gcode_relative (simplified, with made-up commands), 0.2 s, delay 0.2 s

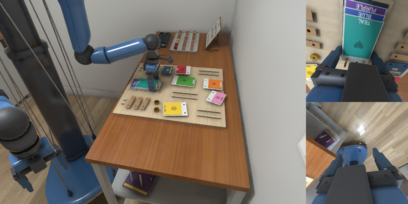R 474 -166 90, 0 0 -100, 0 -100 0, 94. L 268 436 31, 0 0 -100, -58 82 0, 94. Base. Camera 940 -117 626, -60 48 -64, 66 75 -5

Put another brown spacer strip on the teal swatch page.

T2 G91 G1 X0.0 Y0.0 Z8.7
